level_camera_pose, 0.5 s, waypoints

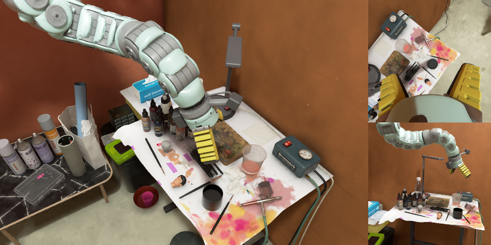R 72 452 414, 44 89 -8, -17 0 -99, 87. Camera 1406, 0 69 72, 100 0 0
R518613353544589492483500401087

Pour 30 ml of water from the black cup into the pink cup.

R518624353
